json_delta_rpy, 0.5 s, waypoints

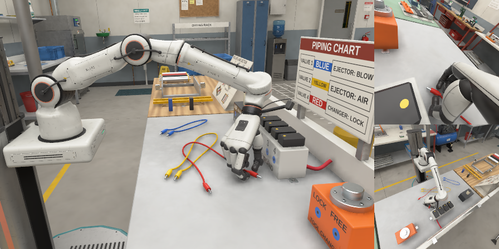R 722 -263 0, 17 -4 -99, -77 -64 -10, 10, tips 24 45 154, 25 90 157, 9 61 105, -14 57 94, -30 55 84. Base. Camera 462 -1025 460, 7 94 -34, 100 -9 -3

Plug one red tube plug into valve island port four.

{"arm": {"position": {"x": -0.6, "y": 0.8, "z": -0.6}, "grip": 0.00, "thumb": {"thumb_x": 0.1, "thumb_y": 6.1, "thumb_z": 0.1}, "index": {"index_x": 0.5, "index_y": -7.0, "index_z": 0.1}, "middle": {"middle_x": -0.8, "middle_y": 0.3, "middle_z": -0.1}, "ring": {"ring_x": 0.0, "ring_y": 0.0, "ring_z": 0.2}, "little": {"little_x": 0.4, "little_y": 0.0, "little_z": -0.8}}, "base": {"forward": -0.3, "left": 0.0, "turn_left": 0.0}}
